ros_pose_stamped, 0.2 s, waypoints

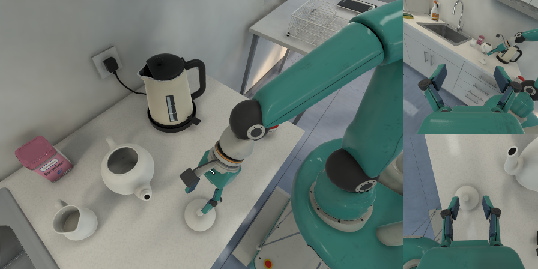R 353 -441 1020, 49 -8 -87, -16 -99 1, 50. L 388 61 1153, 37 -92 -11, -86 -38 33, 96. Camera 459 -349 1498, -43 -36 -83, -65 76 1
right_pose: {position: {x: 0.3527, y: -0.4413, z: 1.0199}, orientation: {x: 0.964, y: -0.075, z: 0.254, w: 0.023}}
right_gripper: {position: 0.0501}
left_pose: {position: {x: 0.3875, y: 0.0612, z: 1.1533}, orientation: {x: 0.676, y: -0.308, z: 0.484, w: 0.462}}
left_gripper: {position: 0.0960}

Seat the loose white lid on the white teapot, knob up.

right_pose: {position: {x: 0.3587, y: -0.4281, z: 0.9937}, orientation: {x: 0.965, y: -0.063, z: 0.255, w: 0.016}}
left_pose: {position: {x: 0.3877, y: 0.0611, z: 1.1532}, orientation: {x: 0.676, y: -0.308, z: 0.484, w: 0.462}}
